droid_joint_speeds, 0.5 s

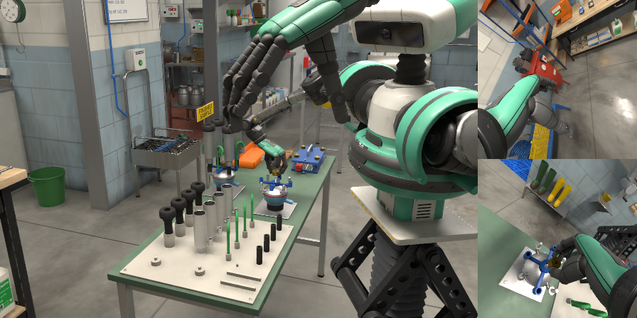R joints 60 87 -96 57 -75 96 -7, 165 -665 161, -2 0 -100, -89 46 2, 20, tips 15 29 124, 23 65 125, 6 64 126, -10 43 56, -22 42 50. L joints 15 114 20 89 112 -87 7, 382 458 669, 0 1 -100, -100 0 0, 96, tips 15 12 123, 21 -106 124, 4 -106 125, -13 -107 122, -28 -104 102. Torso joints 386. Base. Camera 486 902 780, -11 -94 -34, -99 11 -1

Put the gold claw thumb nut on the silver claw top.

[-0.03, -0.03, -0.01, -0.09, 0.08, -0.01, -0.10, 0.95, 0.000, 0.000, 0.000, 0.000, 0.000, 0.000, 0.000, 0.000, 0.000, 0.000, 0.000, 0.000, 0.000, 0.000, 0.000, 0.00, 0.00, 0.00, 0.00, 0.00, 0.00, 0.00, 0.00, 0.000, 0.000, 0.000, 0.000, 0.000, 0.000, 0.000, 0.000, 0.000, 0.000, 0.000, 0.000, 0.000, 0.000, 0.000, 0.000, 0.000, 0.000, 0.000]
